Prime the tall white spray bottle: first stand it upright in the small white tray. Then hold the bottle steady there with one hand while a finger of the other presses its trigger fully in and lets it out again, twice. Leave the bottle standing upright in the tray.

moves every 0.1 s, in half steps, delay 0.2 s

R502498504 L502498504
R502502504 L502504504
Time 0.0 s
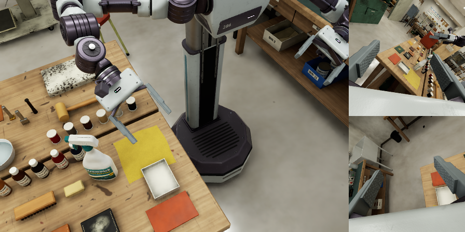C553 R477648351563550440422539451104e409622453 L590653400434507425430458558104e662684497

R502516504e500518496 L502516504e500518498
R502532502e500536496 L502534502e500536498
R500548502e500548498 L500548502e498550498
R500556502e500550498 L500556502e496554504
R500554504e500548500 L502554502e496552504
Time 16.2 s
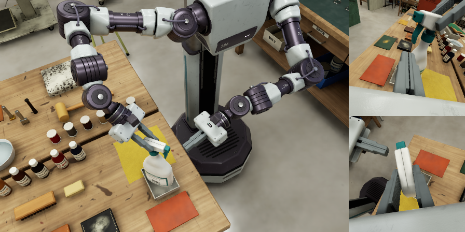C553 R475690360565571472461500408024e413631444 L491699360420518443442500581000e604692433

R501502508498474500500 L481502492498500500500
R501504506498484500500 L481502494
R499506506 L483502494
L486500496
R500508504 L492500497
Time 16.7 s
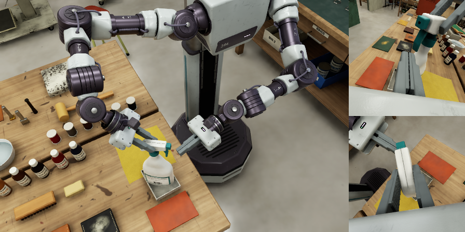C553 R475691360570570487483500402024e416631435 L485701357420517443442501581000e597691431

hold
L498498502
R500508504502500502500
hold
hold
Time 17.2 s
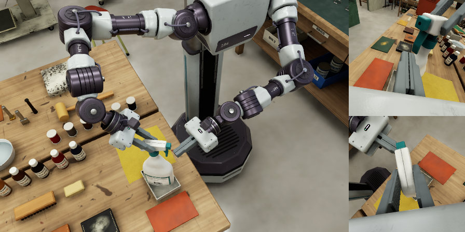C553 R475691360570570488484499401024e416631435 L484701357420517443442501581000e595691431

L502498502
hold
hold
L500498500
hold
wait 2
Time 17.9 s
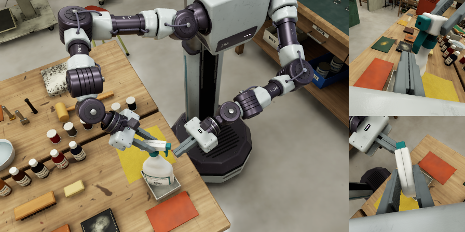C553 R475691360570570488484499401024e416631435 L484701356420517443442501581000e595691431

hold
Le501484494
Le503472488
L498498502
L482498496500502500500
R502508504 L469496492502504500500
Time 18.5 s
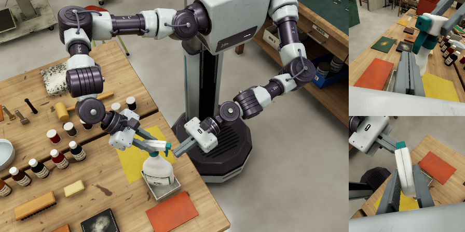C553 R475691360570570488484499401024e416631435 L484701356420517443442501581000e596688430

R504508504 L462496496
R504508504 L465498504
R509508507 L467498508
L473496509
L481496508
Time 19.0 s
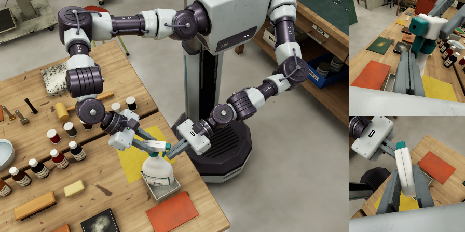C553 R475691360570570488483500401024e416631435 L477701355419518444443500582000e589686429

hold
hold
R507508507 L497496506
R505508507 L512496503
L528494501
R503508506 L534494500
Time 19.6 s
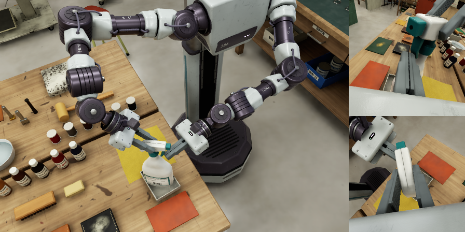C553 R475691360570570488483499401024e416631435 L477702355419518444443500582000e589687429

L522494502
hold
R501506506 L491498505
L479500506
R503506506 L471500507
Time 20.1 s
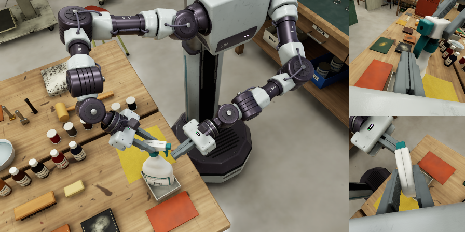C553 R475691360570570488484499401024e416631435 L481701354419518444443500582000e593686429

R505506507 L469498509
R509506507 L467496510
L471496509
R509508505
hold
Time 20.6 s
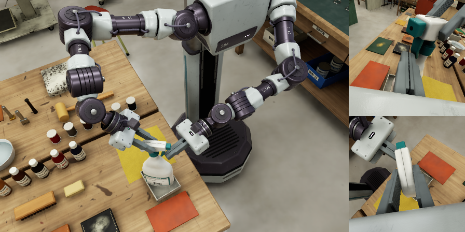C553 R475691360570571488483499401024e416631435 L476701355420518443442500582000e589686429

R509508507 L497496508
R505508507 L511496505
R503508506 L528494503
R503508506 L532494502
L522494502
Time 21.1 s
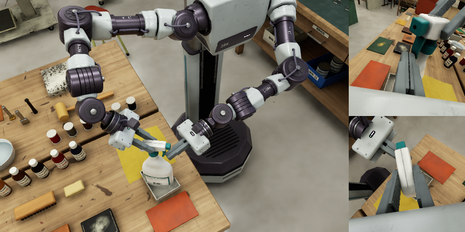C553 R475691360570570488483499401024e416631435 L479701354420518443442500582000e591686429

L512498499
hold
hold
hold
R500494504500500500500
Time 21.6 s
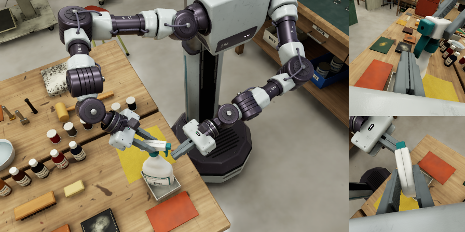C553 R475691360570570488484499401024e416631435 L482701354419518444443500582000e593686429

hold
hold
R502496504
R502496504
hold
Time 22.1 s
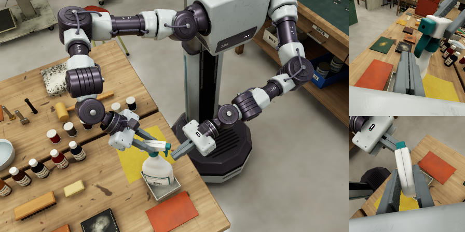C553 R475691360570570488484500401024e416631435 L482701354419518444443500582000e594686429

R500494504
hold
L502498504
hold
hold
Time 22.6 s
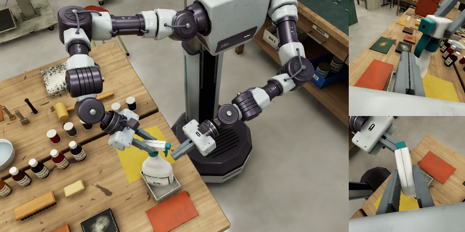C553 R475691360570570488484500401024e416630435 L482701354419518444443500582000e594686429

hold
R500494504
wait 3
R503500506500500500540 L517494512
R505508507500500502540 L536492522
R505506507500500502540 L556488535
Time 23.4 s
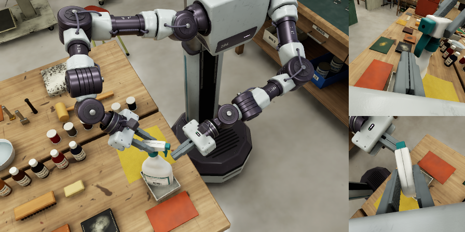C553 R474691360570570488484500401024e416631435 L482701354419518444443500582000e595686429

R504500504500500500540 L570486542
R498488504500500500535 L577484547
R489478507 L575482547
R475460509 L567482546
R465444510 L558484541
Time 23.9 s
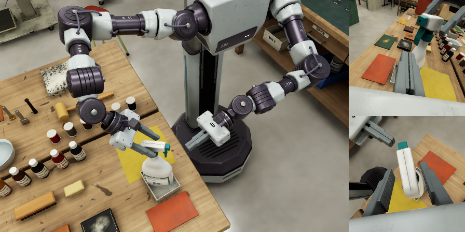C553 R475691360570571488484500401060e416630436 L497698363419518444443500582000e614687433

R456434511 L543488531
R454432511 L528492519
R456436511 L513496512
R463446510
R473462507
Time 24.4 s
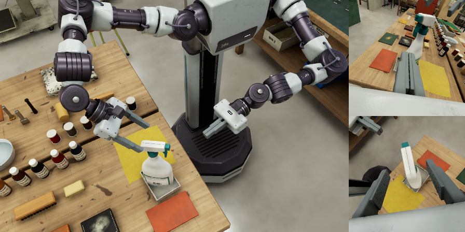C553 R465676362570571488484499401073e419619440 L509696371419518444443500582000e625687437

R483474506
hold
R500494504
hold
hold
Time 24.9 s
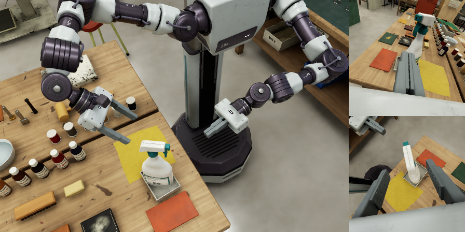C553 R460669363570571488484500401073e421614441 L509696371419518444443500582000e625687437

hold
hold
hold
R500500504
hold
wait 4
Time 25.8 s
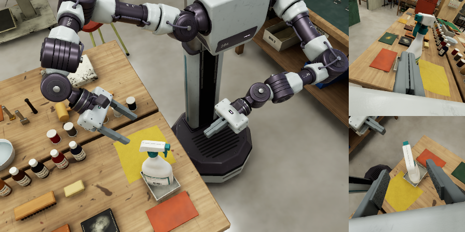C553 R459670363570571488484500401073e421615440 L509696371419518444443500582000e625687437

hold
hold
hold
hold
hold
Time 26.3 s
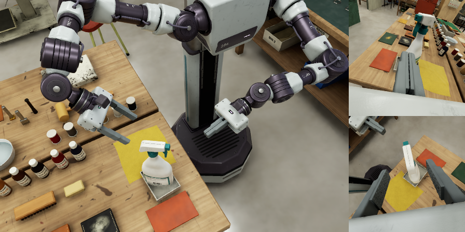C553 R459670363570571488484500401073e421615440 L509696371419518444443500582000e625687437

done
